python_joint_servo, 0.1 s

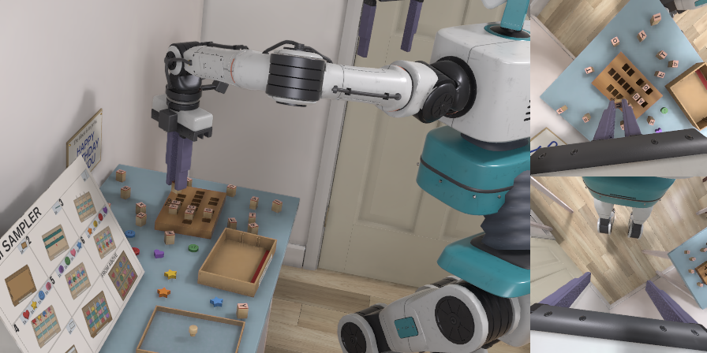R joints 123 9 -89 88 -57 96 -99, 372 20 294, 0 0 -100, 0 100 0, 128. L joints 8 102 -22 95 101 -76 100, 352 566 73, 0 0 -100, -99 -17 0, 16. Torso joints 208. Base. Camera -838 1317 817, 69 -57 -45, -58 -80 12
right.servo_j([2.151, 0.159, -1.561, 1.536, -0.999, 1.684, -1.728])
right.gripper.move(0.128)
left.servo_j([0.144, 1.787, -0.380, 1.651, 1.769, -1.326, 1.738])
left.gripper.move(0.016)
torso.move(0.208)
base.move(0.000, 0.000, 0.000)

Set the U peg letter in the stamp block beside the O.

left.servo_j([0.189, 1.848, -0.477, 1.695, 1.815, -1.266, 1.821])
left.gripper.move(0.000)
